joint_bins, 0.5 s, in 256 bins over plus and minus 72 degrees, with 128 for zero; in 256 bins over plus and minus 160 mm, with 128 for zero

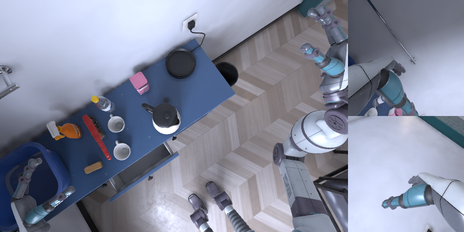R joints 45 31 33 133 37 -65 82, 634 -478 1383, 86 50 2, 49 -84 23, 105, tips 78 26 149, 33 151 143, 6 150 151. L joints 45 42 11 117 72 -53 77, 724 320 1279, 38 -92 -6, -92 -39 3, 119, tips 21 13 152, 30 -130 154, 6 -130 154. Torso joints 473. Camera 601 -46 1855, 12 -8 -99, -56 -83 0

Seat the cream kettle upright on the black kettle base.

128 128 128 128 128 128 128 66 110 171 101 129 127 128 129 139 120 128 128 128 128 128 128 128 255 128 128 128 128 128 128 128 128 128 128
